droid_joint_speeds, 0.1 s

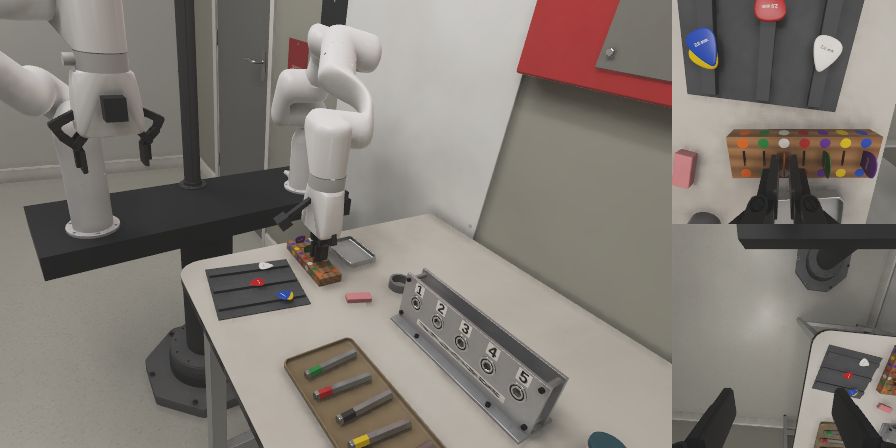R joints 77 -47 -53 122 -36 91 -146, 427 -332 253, 0 0 -100, 0 100 0, 89. L joints 17 32 18 93 -11 57 -59, 571 22 55, 0 0 -100, -99 13 0, 10. Camera 1190 -485 537, -66 59 -46, 61 78 11

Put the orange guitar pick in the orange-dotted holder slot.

[0.00, 0.00, 0.00, 0.00, 0.00, 0.00, 0.00, 0.00, 0.00, 0.02, 0.00, 0.00, 0.00, -0.02, 0.00, 0.89]
